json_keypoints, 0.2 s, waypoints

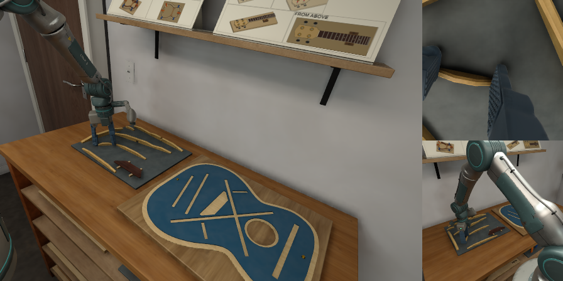R 606 86 23, 9 -8 -99, 76 -64 12, 54. Base. Camera 73 -671 548, 79 39 -47, 51 -85 14
{"arm": {"points": [595.7, 95.3, 142.3, 578.0, 109.8, 18.7, 634.5, 62.2, 27.5]}, "base": [0.0, 0.0, 0.000]}

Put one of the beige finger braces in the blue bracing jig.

{"arm": {"points": [596.0, 96.3, 147.6, 580.5, 108.2, 24.1, 634.0, 63.2, 33.2]}, "base": [0.1, 0.0, 0.000]}
